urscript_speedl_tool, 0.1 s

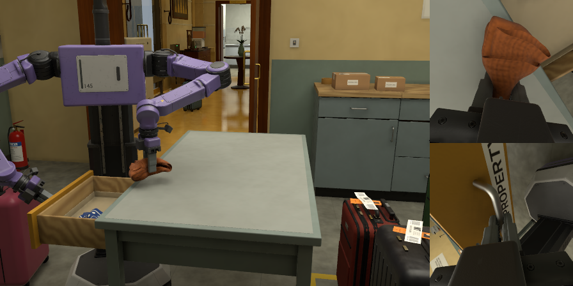R -621 633 1480, 76 63 13, -65 76 11, 10. L -240 478 1452, -2 100 8, -53 -7 84, 26. Base. Camera 682, 0 26 97, 100 0 0

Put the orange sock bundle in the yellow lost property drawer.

speedl(in_tool([0.000, 0.000, 0.000, 0.00, 0.00, 0.00]), a=5) # right
rq_move(255) # right
speedl(in_tool([0.121, 0.179, 0.019, -0.12, -0.10, 0.69]), a=5) # left
rq_move(186) # left
set_base([0.000, 0.000, 0.00])
